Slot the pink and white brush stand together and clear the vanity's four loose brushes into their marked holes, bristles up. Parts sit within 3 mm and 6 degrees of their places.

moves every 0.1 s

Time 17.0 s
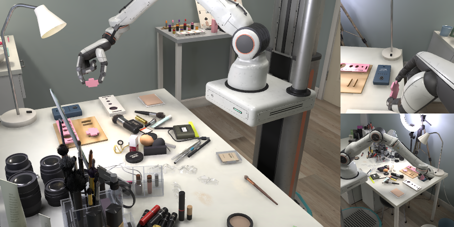C525 R413635632508583445401499484031t521531676i521605678m509563593r486559583l469558575e513530629

R514514523480487498500
R517519520482488499500
R519526519485489500500
R517527514489491501500
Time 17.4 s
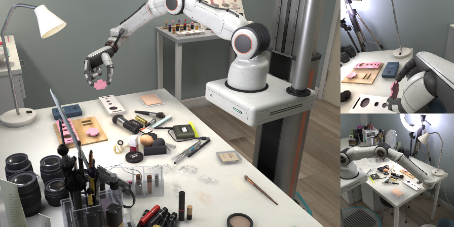C525 R420642640521567429406494466031t521531676i521605678m509563593r486559583l469558575e508556643

R512524508493494501500
R506515502
R503507500
hold
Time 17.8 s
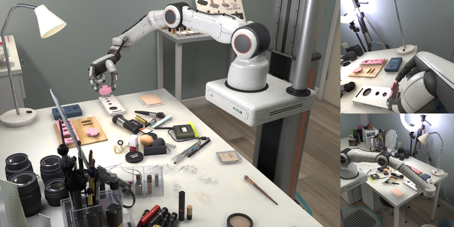C525 R424648642524563426408491462031t521531676i521605678m509563593r486559583l469558575e508568646

hold
R501499500
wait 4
R502502500499500500500
R502505502498500500500
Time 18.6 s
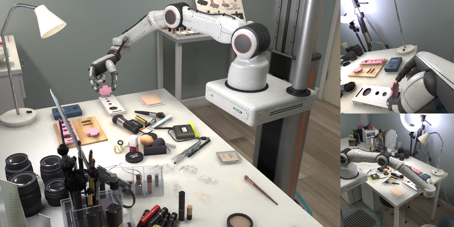C525 R424649642524563426408491462031t521531676i521605678m509563593r486559583l469558575e508569646

R502506502
R501504500
R501504499
R501505499
